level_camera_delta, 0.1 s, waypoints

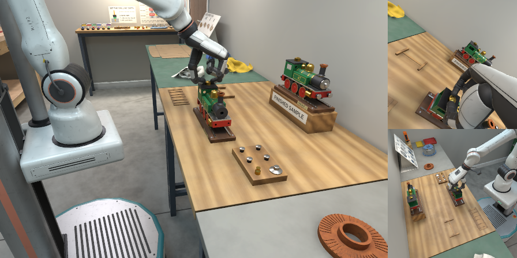R 54 287 843, -1 100 0, 97 1 24, 6, tips 25 47 154, 25 84 156, 9 64 89, -15 61 80, -31 60 72. Base. Camera 1260, 0 48 88, 100 -1 0

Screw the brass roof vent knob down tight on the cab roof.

R500500499500515500494t500506498i501493497m500499501r500501500l501500500 B500500500
